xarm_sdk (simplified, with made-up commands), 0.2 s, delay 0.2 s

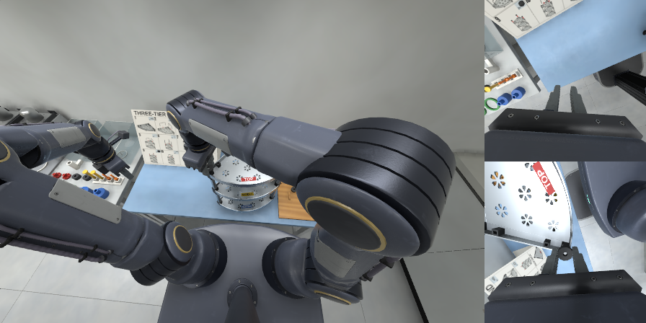R 301 138 339, 0 0 -100, -96 27 0, 27. L 309 476 231, 0 0 -100, -50 -86 0, 20. Base. Camera 42 8 784, 55 4 -83, 8 -100 0
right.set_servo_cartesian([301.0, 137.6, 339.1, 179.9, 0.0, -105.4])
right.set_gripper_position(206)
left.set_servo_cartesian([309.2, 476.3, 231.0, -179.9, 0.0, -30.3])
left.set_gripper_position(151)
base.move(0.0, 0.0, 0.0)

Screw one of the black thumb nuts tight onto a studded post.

right.set_servo_cartesian([301.1, 136.7, 337.4, 179.9, -0.1, -105.0])
right.set_gripper_position(322)
left.set_servo_cartesian([309.2, 476.2, 231.0, -179.9, -0.1, -30.4])
base.move(0.0, -0.1, 0.0)
